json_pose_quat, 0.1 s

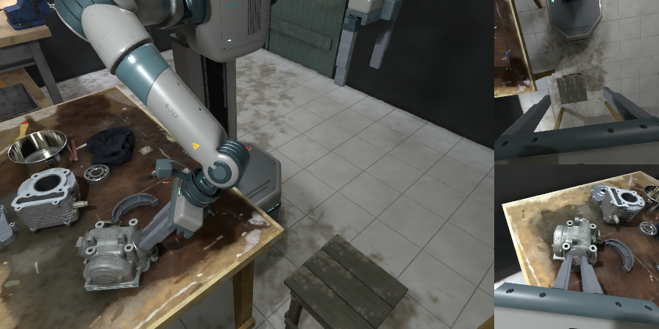R 536 -611 74, -38 -54 -75, -80 60 -3, 21. L 617 -73 310, 0 0 -100, 0 100 0, 128. Camera 968 -717 633, -56 49 -67, 65 76 1
{"right": {"position": [0.536, -0.611, 0.074], "rotation": [0.311, 0.413, -0.840, 0.168], "gripper": 0.021}, "left": {"position": [0.617, -0.073, 0.310], "rotation": [0.001, 0.000, -1.000, -0.001], "gripper": 0.128}}

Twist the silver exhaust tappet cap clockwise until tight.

{"right": {"rotation": [0.249, 0.149, -0.923, 0.253], "gripper": 0.015}, "left": {"position": [0.616, -0.073, 0.310], "rotation": [0.001, 0.000, -1.000, 0.000]}}
